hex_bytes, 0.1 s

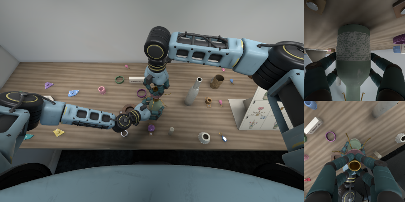R 17 454 314, 0 100 0, 80 0 -61, 0, tips 19 -7 131, 19 9 130, -19 8 130, -19 -8 129. L 20 609 318, 67 44 60, -67 0 74, 66, tips 18 39 130, 19 -43 131, -19 -37 131, -19 34 131. Base. Head 0 60. Camera 684, 0 87 49, 100 0 0

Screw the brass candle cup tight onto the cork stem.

8037FF806808808A78FFF8008008008008008008008008008008008008008008008008008008A4800800800800800800800800800800800800800800800800800
